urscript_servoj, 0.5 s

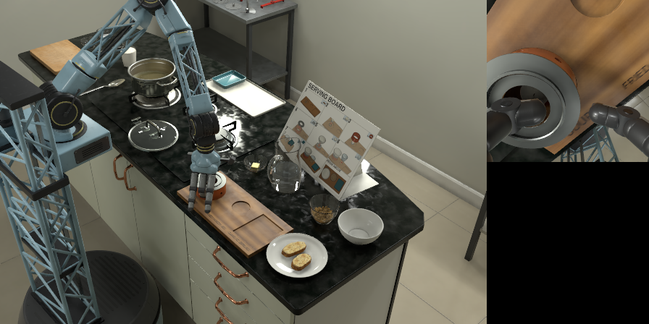R joints 12 48 -54 125 64 42 34, 352 -428 53, 1 1 -100, -82 -57 -1, 43, tips 0 -34 157, 30 124 157, 0 32 160, -30 120 161. Torso joints 591. Base. Camera -680 -1660 1367, 56 57 -60, 71 -70 0
servoj([0.2145, 0.8297, -0.9376, 2.1890, 1.1163, 0.7357, 0.5914])
rq_move(183)
set_thumb([0.000, -0.034, 0.157])
set_index([0.030, 0.124, 0.157])
set_middle([0.000, 0.032, 0.160])
set_ring([-0.030, 0.120, 0.161])
set_torso([0.591])
set_base([0.000, 0.000, 0.0000])

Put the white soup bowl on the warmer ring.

servoj([0.1952, 0.7989, -0.9759, 2.1813, 1.0698, 0.7586, 0.6236])
set_thumb([0.000, -0.034, 0.158])
set_index([0.030, 0.124, 0.158])
set_ring([-0.030, 0.125, 0.157])
set_base([0.000, 0.000, -0.0001])
